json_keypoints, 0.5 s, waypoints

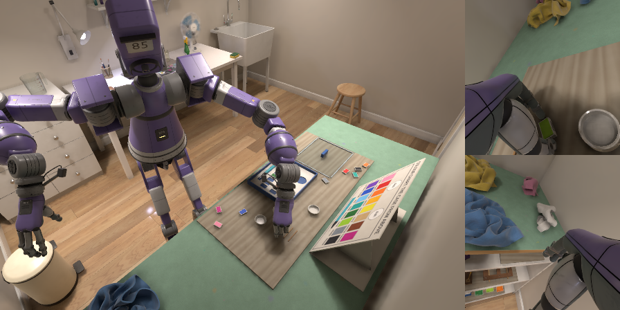R 312 -451 187, 0 0 -100, 91 -42 0, 96, tips 15 -12 123, 21 106 124, 4 106 125, -13 107 122. L 585 222 27, 0 -1 -100, -76 65 0, 21, tips 15 -22 124, 15 -72 125, 6 -43 74, -10 -40 66. Base. Camera 967 -173 854, -66 37 -65, 51 86 -3
{"right": {"points": [312.0, -450.9, 307.2, 259.6, -426.1, 187.2, 364.6, -475.4, 187.3], "thumb": [15.0, -12.1, 123.0], "index": [21.1, 105.7, 124.2], "middle": [4.0, 106.3, 125.3], "ring": [-12.5, 106.7, 121.6]}, "left": {"points": [585.2, 222.2, 146.8, 569.5, 234.8, 26.8, 600.4, 208.3, 26.9], "thumb": [14.8, -22.0, 124.0], "index": [15.2, -72.0, 125.3], "middle": [6.1, -43.5, 74.0], "ring": [-10.1, -40.0, 65.9]}, "base": [0.0, 0.0, 0.000]}

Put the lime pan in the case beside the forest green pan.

{"right": {"points": [311.6, -451.0, 307.5, 259.3, -426.3, 187.4, 364.3, -475.6, 187.5], "thumb": [14.9, -12.0, 123.1], "index": [21.1, 105.6, 124.2], "ring": [-12.6, 106.7, 121.6]}, "left": {"points": [585.1, 221.9, 144.4, 572.4, 232.2, 24.4, 597.6, 210.5, 24.5], "thumb": [14.8, -26.0, 124.0], "index": [15.2, -66.1, 125.6], "middle": [5.7, -43.7, 74.4]}}
